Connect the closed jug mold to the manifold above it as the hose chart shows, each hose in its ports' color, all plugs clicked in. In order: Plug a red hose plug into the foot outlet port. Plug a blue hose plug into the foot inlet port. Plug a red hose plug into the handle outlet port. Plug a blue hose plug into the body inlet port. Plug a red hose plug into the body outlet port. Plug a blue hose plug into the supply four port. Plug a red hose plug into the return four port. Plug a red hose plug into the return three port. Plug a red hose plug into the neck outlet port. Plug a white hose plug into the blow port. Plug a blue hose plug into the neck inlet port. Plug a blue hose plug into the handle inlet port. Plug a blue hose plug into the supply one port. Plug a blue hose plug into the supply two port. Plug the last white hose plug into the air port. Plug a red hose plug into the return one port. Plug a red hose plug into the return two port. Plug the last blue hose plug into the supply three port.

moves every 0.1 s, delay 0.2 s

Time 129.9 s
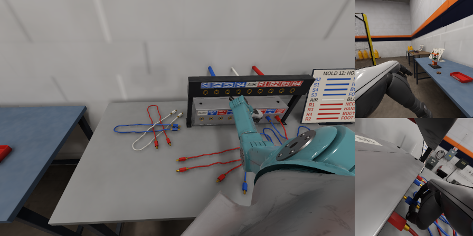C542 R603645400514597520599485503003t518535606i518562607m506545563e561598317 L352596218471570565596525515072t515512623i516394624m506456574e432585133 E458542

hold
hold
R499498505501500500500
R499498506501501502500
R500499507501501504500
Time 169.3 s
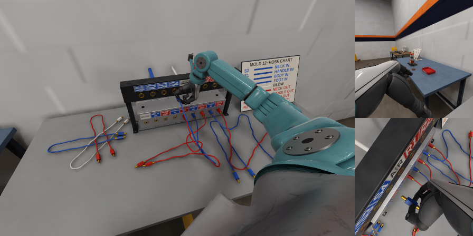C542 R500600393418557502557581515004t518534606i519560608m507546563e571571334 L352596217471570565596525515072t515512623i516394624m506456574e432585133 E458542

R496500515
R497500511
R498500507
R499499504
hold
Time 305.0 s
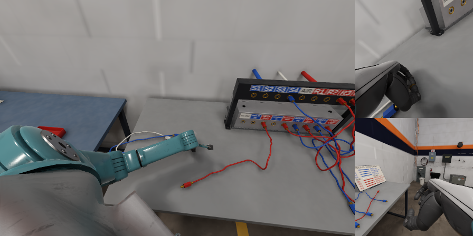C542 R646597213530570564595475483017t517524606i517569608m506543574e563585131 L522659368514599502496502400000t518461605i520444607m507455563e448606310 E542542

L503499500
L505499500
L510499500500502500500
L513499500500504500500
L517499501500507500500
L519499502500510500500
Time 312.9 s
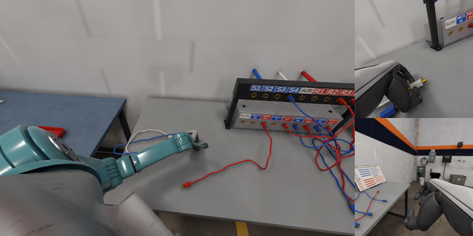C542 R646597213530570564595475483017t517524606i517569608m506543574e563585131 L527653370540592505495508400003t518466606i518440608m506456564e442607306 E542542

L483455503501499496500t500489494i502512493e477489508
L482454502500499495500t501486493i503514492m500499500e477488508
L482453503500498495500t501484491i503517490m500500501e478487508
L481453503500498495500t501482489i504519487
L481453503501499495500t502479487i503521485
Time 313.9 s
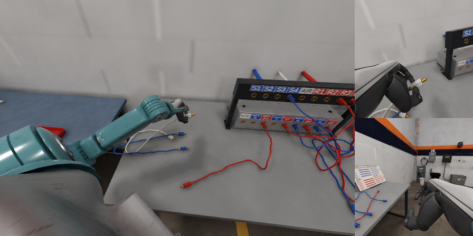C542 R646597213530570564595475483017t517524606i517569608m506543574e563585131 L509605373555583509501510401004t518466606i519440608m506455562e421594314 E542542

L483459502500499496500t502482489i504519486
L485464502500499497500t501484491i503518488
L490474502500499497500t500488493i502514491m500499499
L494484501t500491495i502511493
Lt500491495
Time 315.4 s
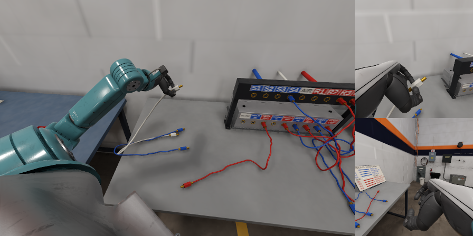C542 R646597213530570564595475483017t517524606i517569608m506543574e563585131 L496574378565574517514511402004t518467606i518440608m506455562e412580319 E542542

L486447522503487484500e481455509
L488432522504488481500e485448510
L490413521506489478500e489442510
L493397517507491476500e495439510
L497388508508494475500e501441509
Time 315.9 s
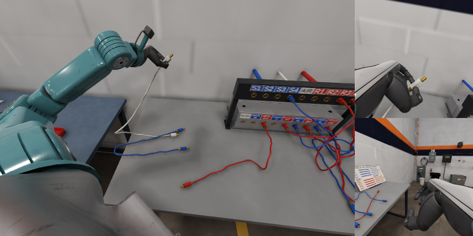C542 R646597213530570564595475483017t517524606i517569608m506543574e563585131 L490546390577554534536508407004t518467606i518440608m506455562e403555324 E542542

L501388497508497477500e505443506
L503395486508500479500t501489495i503513493e509449503
L505407478507502481500t500491496i502511494
L504419476506504483500t500489495i501513492
L501436477505504487500t501486493i500515490
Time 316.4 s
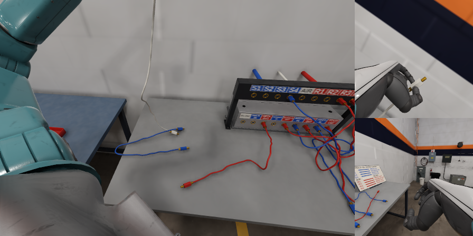C542 R646597213530570564595475483017t517524606i517569608m506543574e563585131 L491488390589513544544502410004t518467606i521440608m506455562e406526327 E542542

L500460483503503491500t502484491i504517488
L500481491t502481489i504520486
L500495498501500499500t503479487i503522483
Lt503478487
hold
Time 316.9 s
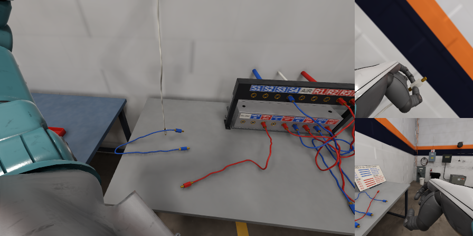C542 R646597213530570564595475483017t517524606i517569608m506543574e563585131 L491463381592495539539500408004t518466606i519440608m506455562e408517325 E542542

hold
hold
hold
hold
hold
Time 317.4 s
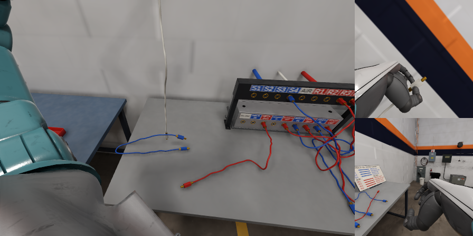C542 R646597213530570564595475483017t517524606i517569608m506543574e563585131 L491463381592495539539500408004t518466606i518440608m506455562e408517325 E542542

hold
hold
hold
hold
hold
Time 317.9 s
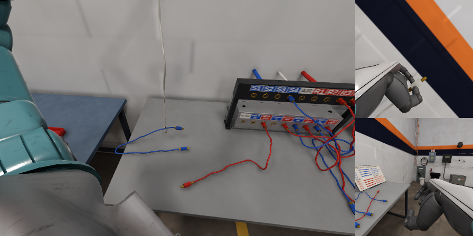C542 R646597213530570564595475483017t517524606i517569608m506543574e563585131 L491463381592495539540500408004t518466606i518440608m506455562e408517325 E542542

hold
hold
hold
hold
hold
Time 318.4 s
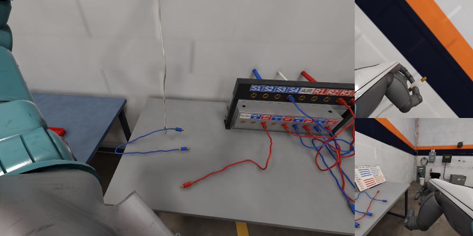C542 R646597213530570564595475483017t517524606i517569608m506543574e563585131 L491463381592495539540500408004t518466606i518440608m506455562e408517325 E542542

hold
hold
hold
hold
hold
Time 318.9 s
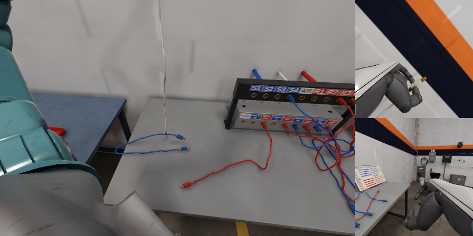C542 R646597213530570564595475483017t517524606i517569608m506543574e563585131 L491463381592495539540500408004t518466606i518440608m506455562e408517325 E542542

hold
hold
hold
hold
hold
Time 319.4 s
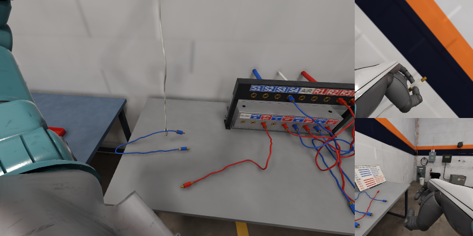C542 R646597213530570564595475483017t517524606i517569608m506543574e563585131 L491463381592495539540500408004t518466606i518440608m506455562e408517325 E542542

hold
hold
Li505523482
hold
hold
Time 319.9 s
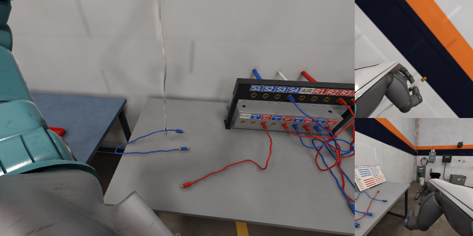C542 R646597213530570564595475483017t517524606i517569608m506543574e563585131 L491463381592495539540500408004t518466606i518440608m506455562e408517325 E542542

hold
hold
L501500503
L503500507
L505500512e506498504
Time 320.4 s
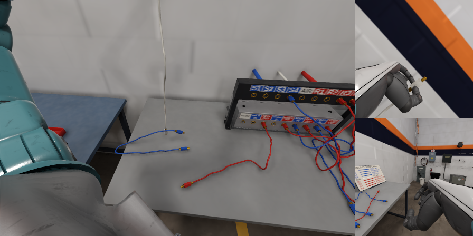C542 R646597213530570564595475483017t517524606i517569608m506543574e563585131 L492463381592495539540500408004t518466606i519440608m506455562e408517325 E542542

L507500517
L508500520
L509499520
L509500521
L509499521
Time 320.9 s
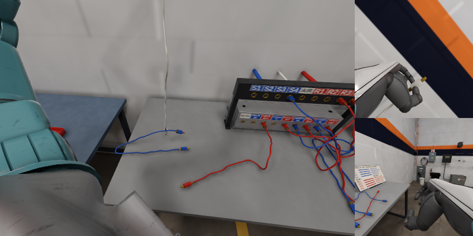C542 R646596213530570564595475483017t517524606i517569608m506543574e563585131 L496463391592495539539500408004t518466606i519440608m506455562e412514327 E542542

L508500520
L507500518
L505500514
L504500509
L502499504
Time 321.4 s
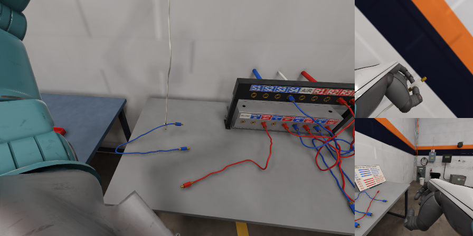C542 R646596213530570564595475483017t517524606i517569608m506543574e563585131 L500463400592495539539500408004t518466606i519440608m506455562e416510329 E542542

hold
hold
hold
L500500500
hold
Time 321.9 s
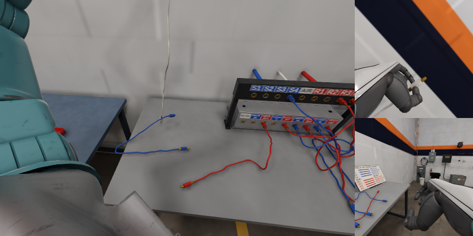C542 R646596213530570564595475483017t517524606i517569608m506543574e563585131 L500463401592495539539500408004t518466606i519440608m506455562e417510329 E542542

hold
hold
hold
hold
Lt502478488i505523481
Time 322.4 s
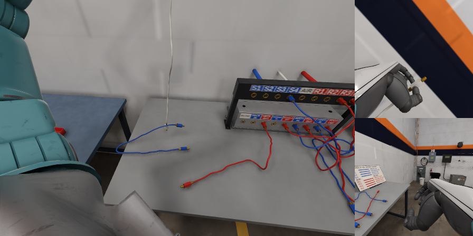C542 R646596213530570564595475483017t517524606i517569608m506543574e563585131 L500463401592495539540500408004t518466606i519440608m506455562e417510329 E542542

hold
hold
hold
hold
hold
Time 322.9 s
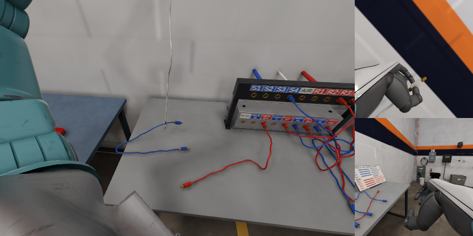C542 R646596213530570564595475483017t517524606i517569608m506543574e563585131 L500463401592495539540500408004t518466606i518440608m506455562e417510329 E542542

hold
hold
hold
hold
hold
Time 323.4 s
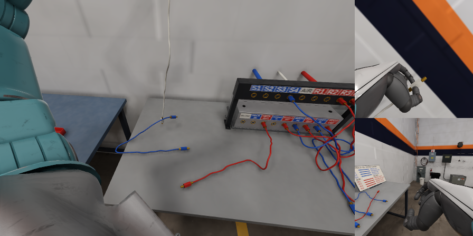C542 R646596213530570564595475483017t517524606i517569608m506543574e563585131 L500463401592495539540500408004t518466606i518440608m506455562e417510329 E542542

hold
hold
hold
hold
hold
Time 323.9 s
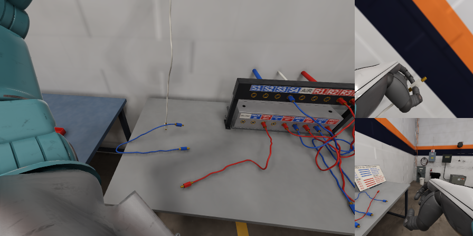C542 R646596213530570564595475483017t517524606i517569608m506543574e563585131 L500463401592495539540500408004t518466606i518440608m506455562e417510329 E542542

hold
hold
hold
hold
hold
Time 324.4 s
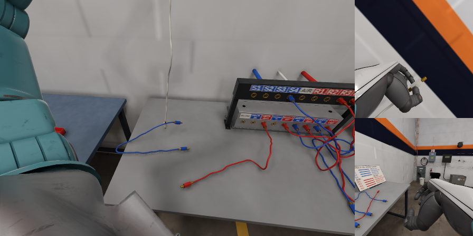C542 R646596213530570564595475483017t517524606i517569608m506543574e563585131 L500463401592495539540500408004t518466606i518440608m506455562e417510329 E542542

hold
hold
L500504498
L501508495
L502515491
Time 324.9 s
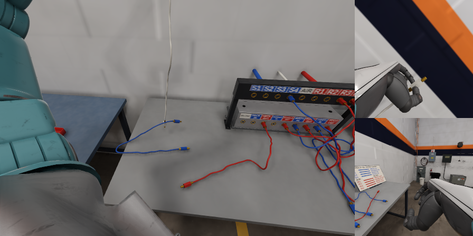C542 R646596213530570564595475483017t517524606i517569608m506543574e563585131 L500464401592495540540500408004t518466606i518440608m506455562e417510329 E542542

L502520488
L503524485
L504525484
L504524482
L505523481
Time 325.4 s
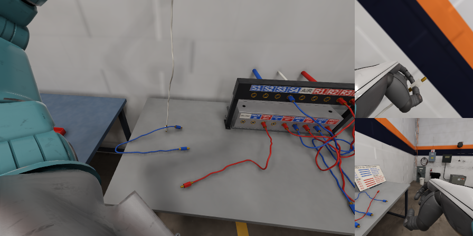C542 R646596213530570564595475483017t517524606i517569608m506543574e563585131 L501474394592495540540500408004t518466606i518440608m506455562e412517329 E542542

L505522480
L505522480
L505522480
L506522481
L506521481t502480489i505522482
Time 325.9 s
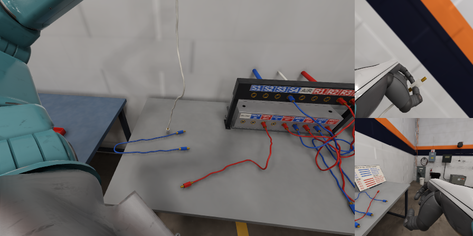C542 R646596213530570564595475483017t517524606i517569608m506543574e563585131 L504487382592495540540500408004t518467606i519440608m506455562e409525329 E542542

L505520482t501484492i504519485m500499499
L503515487t500488495i503515488m500499498
L502509492t500492497i502512491
L501504496m501500500
hold
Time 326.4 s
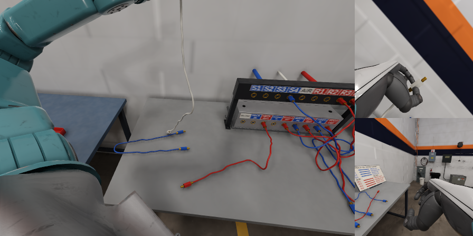C542 R646596213530570564595475483017t517524606i517569608m506543574e563585131 L506495376592495540540500408005t518467607i518441607m506454561e407529328 E542542

hold
hold
L500500500
hold
Lm499501501
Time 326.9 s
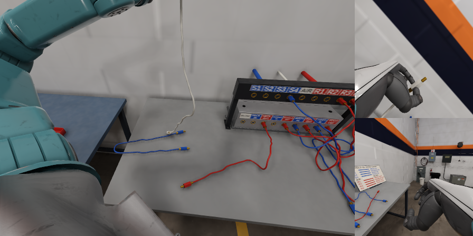C542 R646596213530570564595475483017t517524606i517569608m506543574e563585131 L506495375592495540540500408005t518468607i518441607m507454561e407529328 E542542

L499497501
L498493502
L497485504
L495479506
L493474507
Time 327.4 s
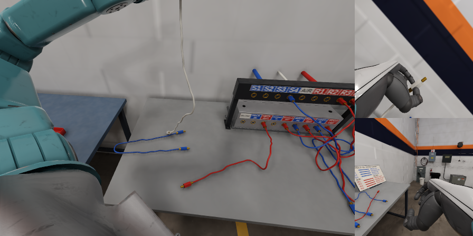C542 R646596213530570564595475483017t517524606i517569608m506543574e563585131 L505492376592495540540500408004t518468607i518441607m506455562e407527328 E542542

L492471508
L491470509
L491470509
L491470509e505488500
L492470509t500490495i502510493
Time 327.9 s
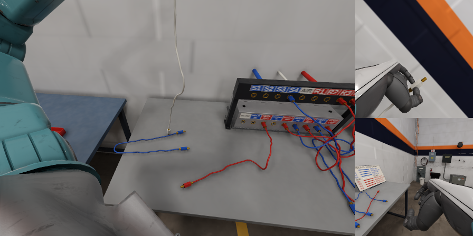C542 R646596213530570564595475483017t517524606i517569608m506543574e563585131 L500476381592495539539500408004t518468607i518441607m506455562e408521327 E542542

L493473508t500489495i502512493
L493476506t501486493i503514491
L495483505t501484491i504516489
L497490503t501481490i504518487
L499495501t502479488i505520485
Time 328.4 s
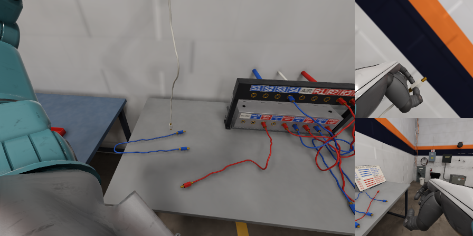C542 R646597213530570564595475483017t517524606i517569608m506543574e563585131 L497464385592495539539500408004t518467607i518441607m506455562e411515327 E542542

L499498500500500499500t502477486i505521483
hold
hold
Li505521484
hold
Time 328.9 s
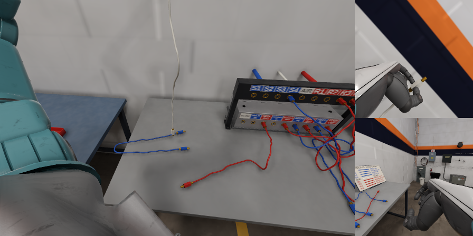C542 R646597213530570564595475483017t517524606i517569608m506543574e563585131 L497463385592494539539500408004t519467607i519441607m506455562e411514327 E542542

hold
hold
hold
L502500499
L504500497
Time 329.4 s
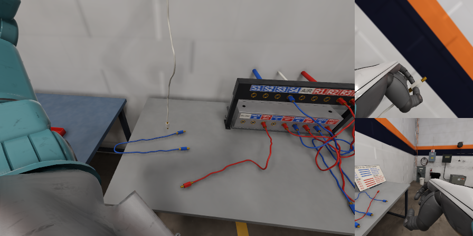C542 R646597213530570564595475483017t517524606i517569608m506543574e563585131 L497463385592494539539500408004t519467607i518441607m506455562e411514327 E542542

L506500493500499500500
L509500490500498500500
L512500486500498500500
L515500484500498500500
L516500483500497501500
